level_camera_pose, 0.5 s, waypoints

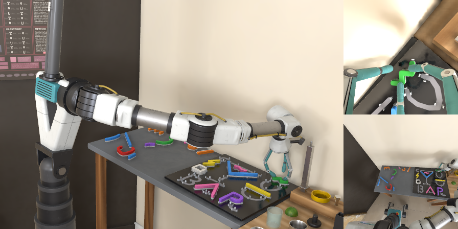R 485 785 1595, 20 94 28, -55 35 -76, 39, tips 0 -26 199, 23 13 199, -22 12 199. Base. Camera 833, 2 32 95, 100 -5 0
R621696649520594528445535424039t500500500i500500500m500500500 B500500500

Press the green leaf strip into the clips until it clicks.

R621702649520594528445535424041t500499501i500501501m499503501
